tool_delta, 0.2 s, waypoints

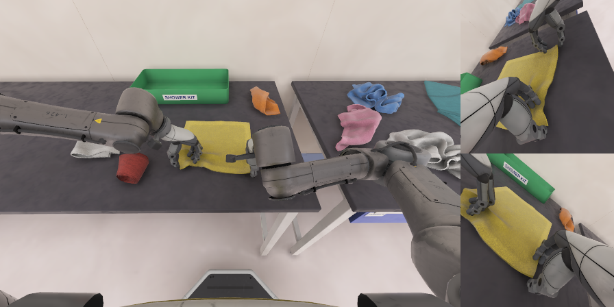R 71 461 344, 0 100 -3, 1 3 100, 41, tips 14 22 134, 25 79 135, 6 79 135, -11 79 132. L -153 457 361, -17 98 -13, -80 -21 -56, 47, tips 14 -22 134, 24 -85 135, 6 -85 135, -11 -79 131. Base. Head 0 49. Camera 482, 0 75 66, 100 0 0

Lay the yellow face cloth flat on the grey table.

R496482493520500500501t500500500i500500500m500500500r500501501 L504514498500500500495t500501500i501502500m501505501r500500500 B500500500 E500500
